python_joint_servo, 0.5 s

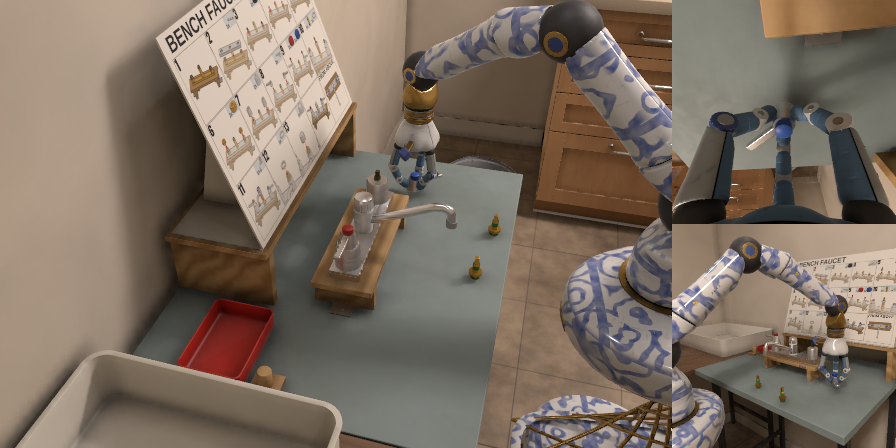R joints 24 41 -11 85 10 55 4, 517 -271 43, 1 2 -100, 74 -67 -1, 19, tips 0 -18 146, 15 8 146, -15 8 146. Torso joints 461. Base. Camera 463 954 871, 14 -78 -61, -99 -17 -2
arm.servo_j([0.415, 0.718, -0.193, 1.480, 0.176, 0.963, 0.078])
arm.gripper.move(0.019)
arm.move_thumb(0.000, -0.018, 0.146)
arm.move_index(0.015, 0.008, 0.146)
arm.move_middle(-0.015, 0.008, 0.146)
torso.move(0.461)
base.move(0.000, 0.000, 0.000)

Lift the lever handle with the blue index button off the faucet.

arm.servo_j([0.403, 0.763, -0.198, 1.483, 0.167, 0.930, 0.091])
arm.gripper.move(0.004)
arm.move_thumb(0.000, -0.004, 0.139)
arm.move_index(-0.003, -0.002, 0.135)
arm.move_middle(0.003, -0.002, 0.135)
